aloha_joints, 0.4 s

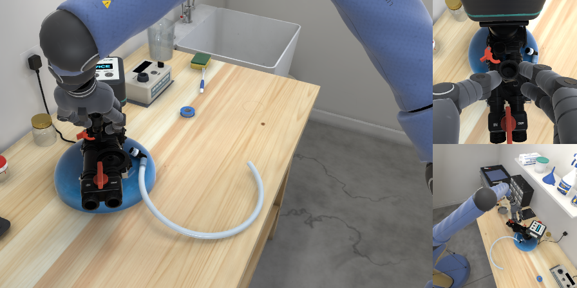R joints -25 140 3 101 -76 15 -47, 626 -755 296, -14 -52 -84, -96 29 -2, 25, tips 0 -16 175, 15 27 183, -15 35 178. Torso joints 684. Camera 720 61 869, -35 -71 -62, -92 39 7
[-0.428, 2.444, 0.053, 1.770, -1.330, 0.259, -0.812, 0.16, 0.000, -0.016, 0.175, 0.015, 0.027, 0.183, -0.015, 0.035, 0.178, 0.684]

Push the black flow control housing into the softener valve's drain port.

[-0.441, 2.433, 0.035, 1.742, -1.321, 0.248, -0.840, 0.06, 0.000, -0.004, 0.170, 0.015, 0.009, 0.178, -0.015, 0.035, 0.178, 0.684]
